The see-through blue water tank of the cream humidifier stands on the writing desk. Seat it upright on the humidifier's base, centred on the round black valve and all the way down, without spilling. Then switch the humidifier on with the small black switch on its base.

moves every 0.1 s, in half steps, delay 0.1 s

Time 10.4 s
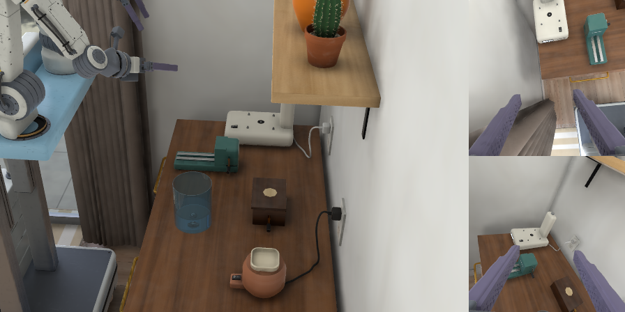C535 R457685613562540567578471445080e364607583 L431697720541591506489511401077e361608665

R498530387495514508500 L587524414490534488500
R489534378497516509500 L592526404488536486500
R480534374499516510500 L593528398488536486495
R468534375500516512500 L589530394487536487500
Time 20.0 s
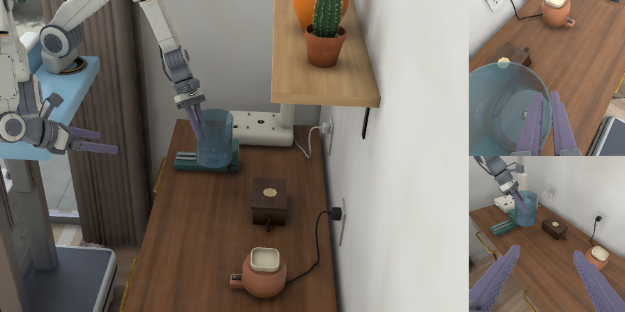C535 R427703548571549551561493421080e369611557 L484746620533581451417500444011e425630661

L558498632501478497500
L558498632501478497500
L558498632502476499500
L558498632503476498500
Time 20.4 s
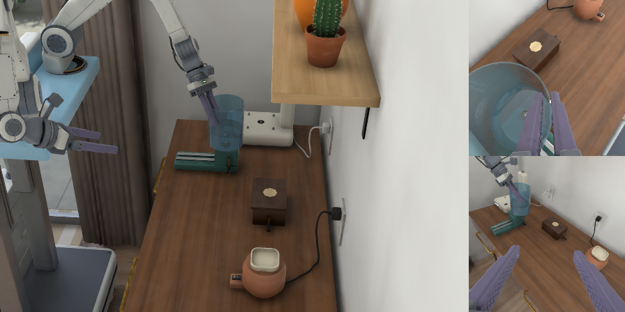C535 R427703548571549551561493421080e369611557 L495746642539581456425500433011e428631672

L559496634503476498500
L558498632503478498500
L558498632501478497500
L558498632502476496500
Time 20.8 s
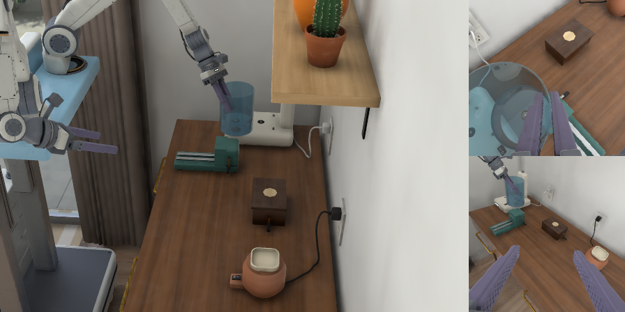C535 R427703548571549551561493421080e369611557 L505746664544581462435500424011e431634683

L558498632503476498500
L558498632503476498500
L556500629503478498500
L551510622503478498500
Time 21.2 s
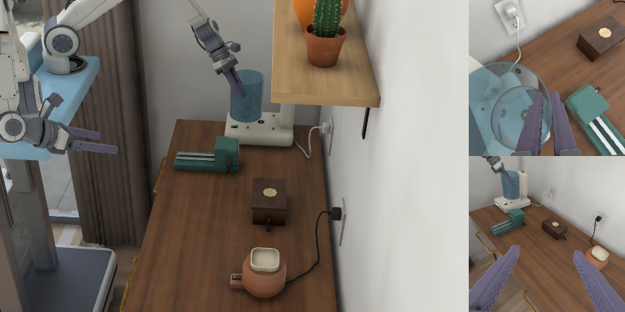C535 R427703548571549551561493421080e369611557 L516746685549581468446500416011e433640693

L542518604502482499500
L533524583502486499500
L523524561501490497500
L513520542503492498500
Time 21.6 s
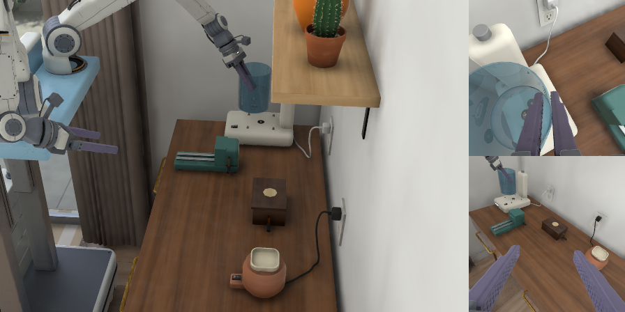C535 R427703548571549551561493421080e369611557 L525749704552581473455500411011e436648701

L505514523
hold
L496500505
hold
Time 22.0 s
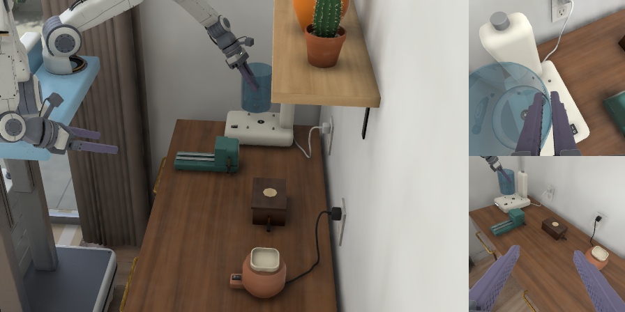C535 R427703548571549551561493421080e369611557 L527752709553581476458500409011e438653703

hold
hold
hold
hold
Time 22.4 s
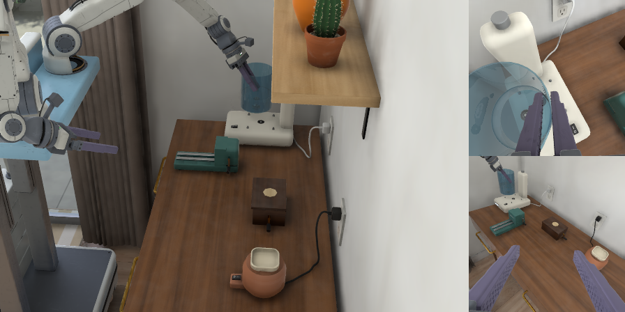C535 R427703548571549551561493421080e369611557 L527752709553581476458500409011e438653703

L496496501
hold
hold
hold
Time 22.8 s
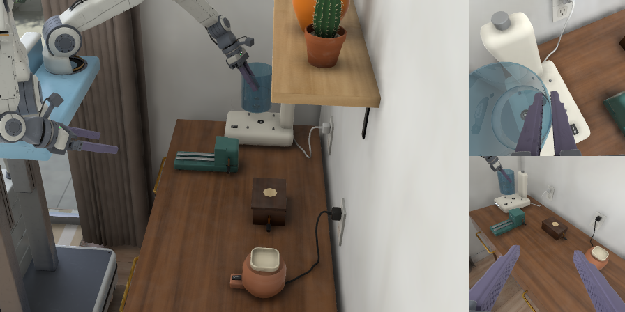C535 R427703548571549551561493421080e369611557 L527752709553581476458501409011e438653703

L497498495
L500502486
L506508472
L511514459504500499500
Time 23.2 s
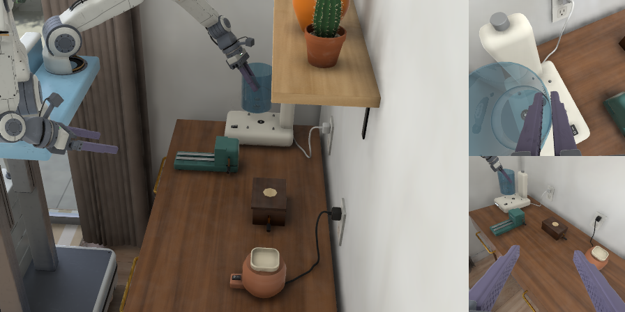C535 R427703548571549551561493421080e369611557 L528752708553581476458501409011e438653703

L514520452
L513528451
L508534464
L501536480
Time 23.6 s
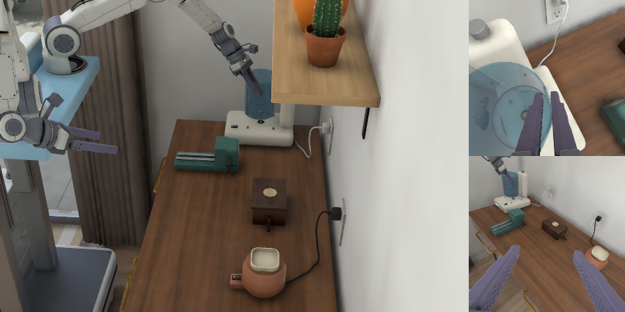C535 R427703548571549551561493421080e369611557 L531756701553581477458501409011e441655699

L497530495
L493526500
L493520500
L491516501
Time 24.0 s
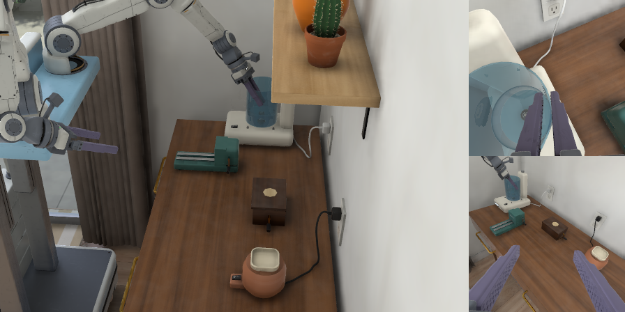C535 R427703548571549551561493421080e369611557 L532762698553581477458501409011e443659698

hold
L491504501
hold
hold
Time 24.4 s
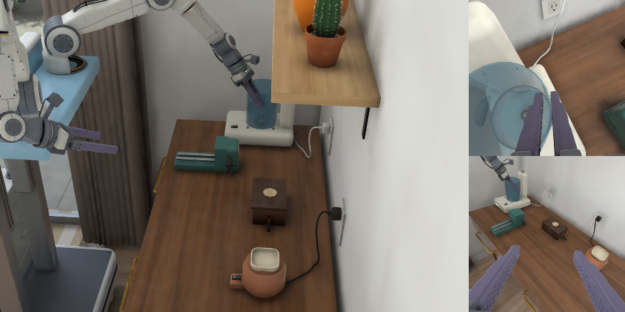C535 R427703548571549551561493421080e369611557 L532763698553581477458501409011e443661698

hold
L493508500500500500528
hold
hold
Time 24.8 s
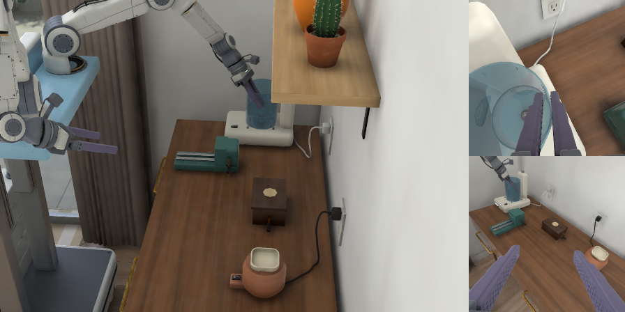C535 R427703548571549551561493421080e369611557 L532764698553581477458502409020e443661698

hold
hold
hold
L493490500
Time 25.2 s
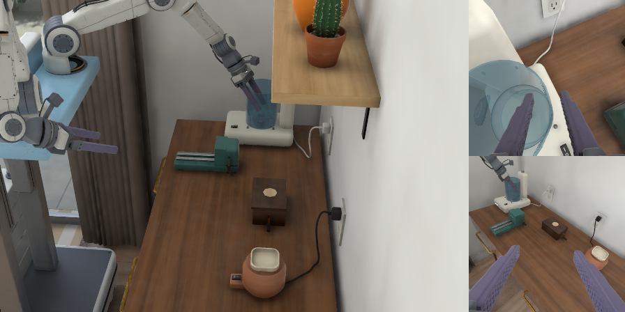C535 R427703548571549551561493421080e369611557 L532764698553581477458502409039e444661698

L493474500
L496446501
L494422502
L481404503500496500500
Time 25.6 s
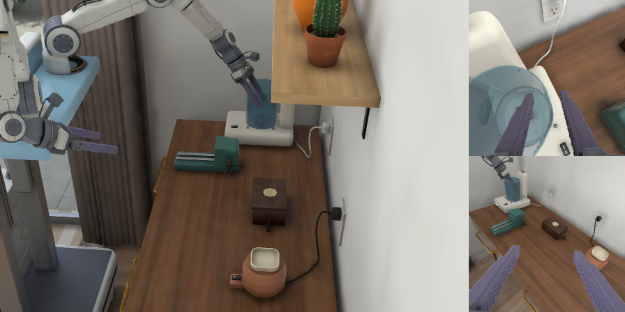C535 R427703548571549551561493421080e369611557 L532759698553581477458502409039e443658698

L459402507500494500500
L423430514500488500500
L393470520498482501500
L386522520497478502500
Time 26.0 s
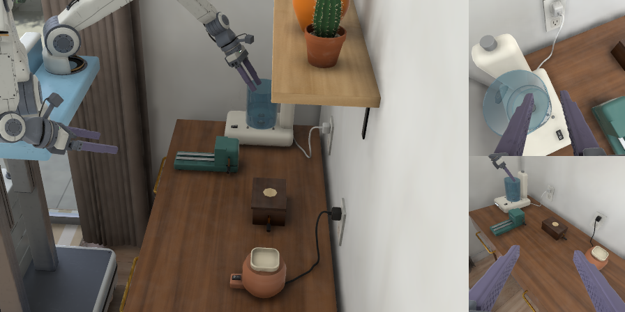C535 R427703548571549551561493421080e369611557 L524744700555581479462502407039e436645696

L395562519497476502500
L422598515499478503500
L450622511499482503500
L473626506501486502500
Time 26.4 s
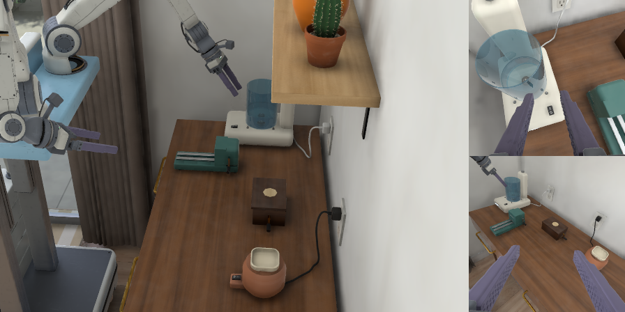C535 R427703548571549551561493421080e369611557 L509754703556581485475500403039e431640698

L488618503500488500500
L494590502
L496562501500494500500
L496534501
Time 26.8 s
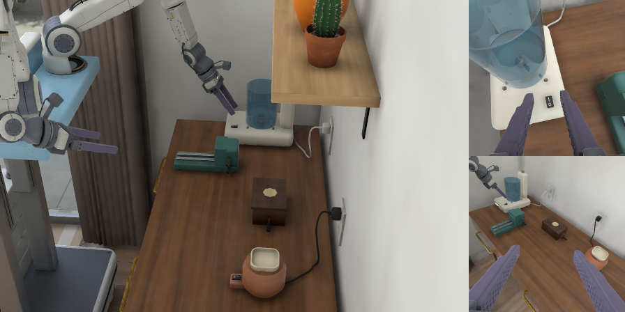C535 R427703548571549551561493421080e369611557 L508772703556582489481500402039e439652700

hold
hold
hold
L499506498500500500491
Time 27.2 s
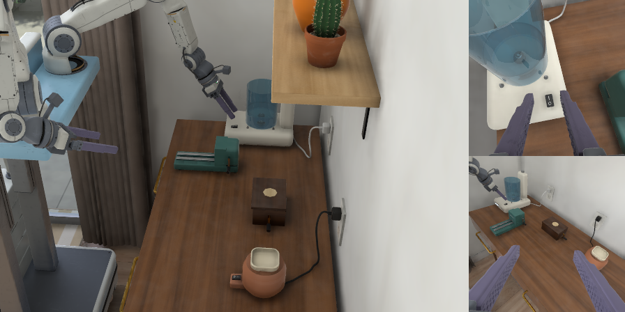C535 R427703548571549551561493421080e369611557 L508775704557582489482500402039e440655701

L503514498500500500470
L511526495
L516536495500500500492
L516540495
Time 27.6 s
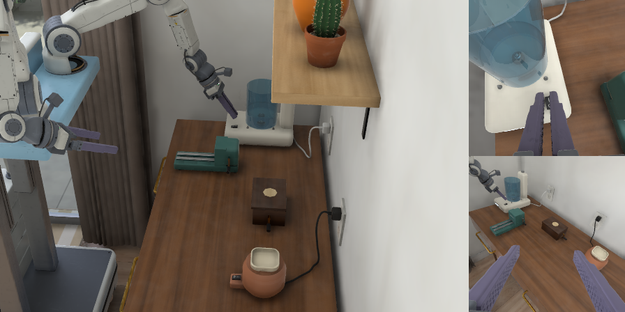C535 R427703548571549551561493421080e369611557 L509778703556582489482500402000e441657700

L509538496
L503534498
L499532498
L499526498
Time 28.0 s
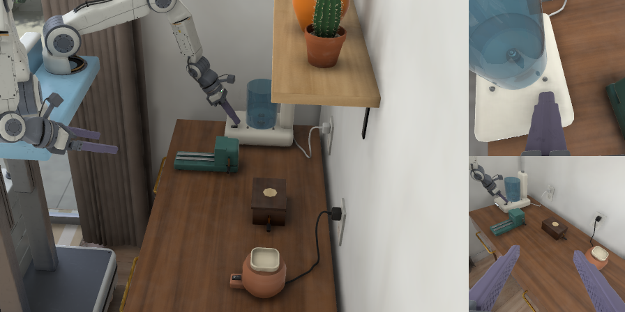C535 R427703548571549551561493421080e369611557 L511784703556582489482500402000e444663700

L496522498
L494518499
hold
hold
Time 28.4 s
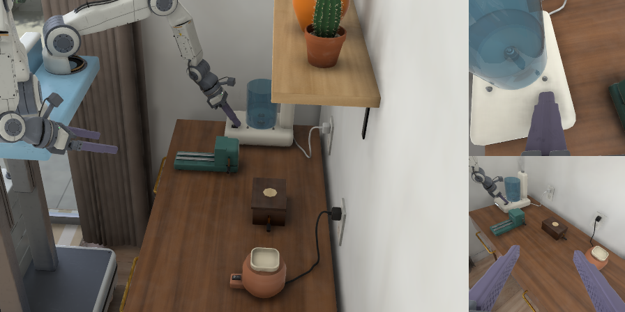C535 R427703548571549551561493421080e369611557 L512786703557581489482500402000e445666700

R498500501
hold
hold
L493502500
L490488499501500502510
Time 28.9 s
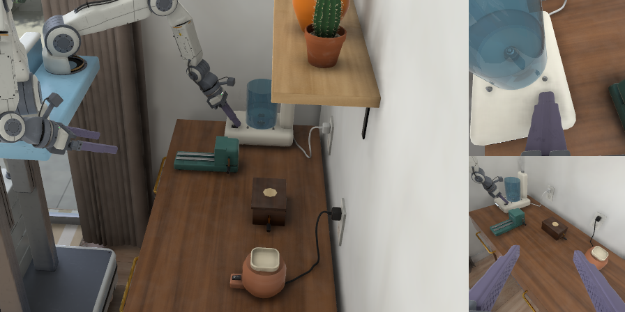C535 R427703548571549551561493421080e369611557 L512786703557581489482500402000e445666700

L484462501
L475430502500500500538
L461404506
L446394509500500500531
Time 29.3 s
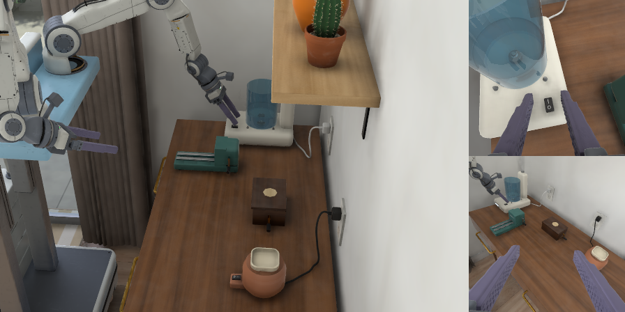C535 R427703548571549551561493421080e369611557 L510779703557582490482500402045e443661700

L440398511
L442410510500500500509
L454434506
L466456503
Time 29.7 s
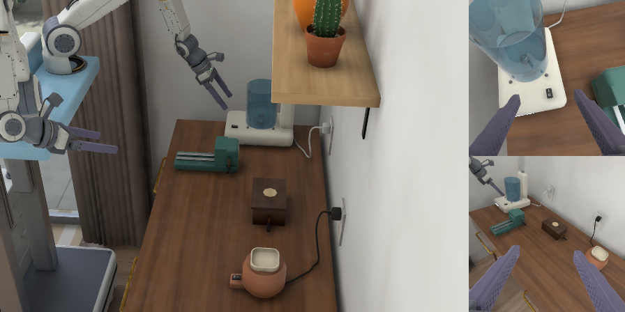C535 R427703548571549551561493421080e369611557 L501762705557582490482500402080e434644700

L479478501
hold
hold
hold
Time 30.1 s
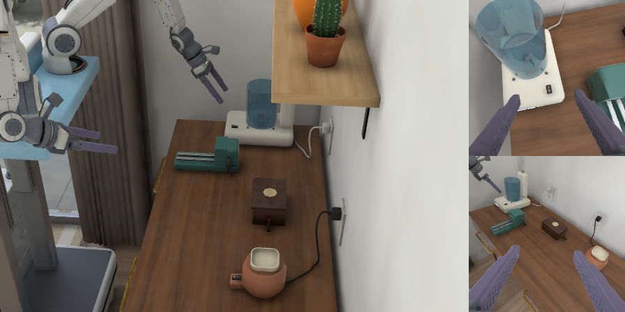C535 R427703548571549551561493421080e369611557 L498758705557582490482500402080e430638700

hold
hold
hold
hold
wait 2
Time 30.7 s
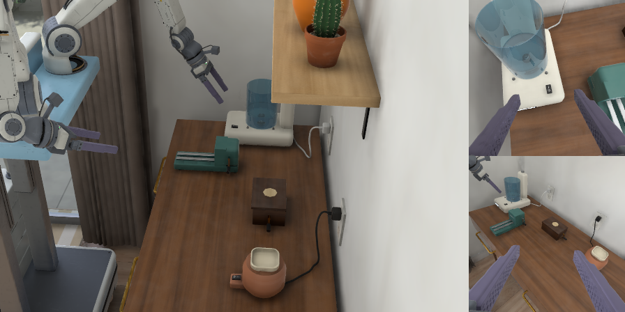C535 R427703548571549551561493421080e369611557 L498758705557582490482500402080e430638700

hold
hold
hold
hold
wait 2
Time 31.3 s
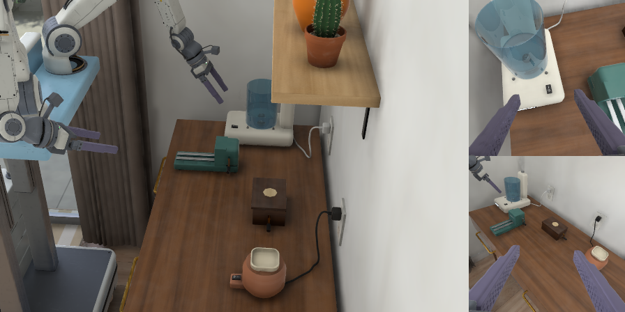C535 R427703548571549551561493421080e369611557 L498758705557582490482500402080e430638700

L497502499
hold
hold
hold
hold
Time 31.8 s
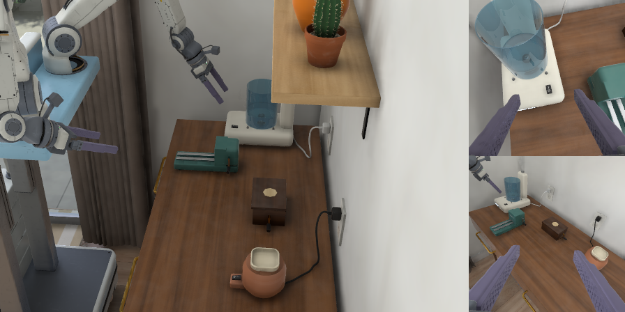C535 R427703548571549551561493421080e369611557 L498758705557582490482500402080e430638700

done
